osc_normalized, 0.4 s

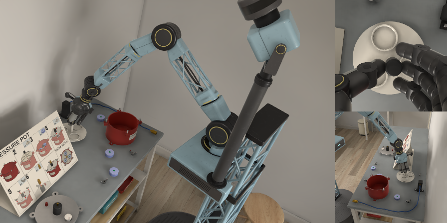R 779 262 124, 29 11 -95, 36 -93 0, 20, tips 0 -19 175, 30 15 176, 0 24 178, -30 15 176. Camera -314 1270 1355, 39 -72 -58, -77 -60 23

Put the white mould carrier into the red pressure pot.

[-0.167, -0.294, 0.551, -0.006, -0.002, -0.190, 0.93, 0.000, 0.000, 0.000, 0.000, 0.000, 0.000, 0.000, -0.008, -0.007, 0.000, 0.000, 0.000]
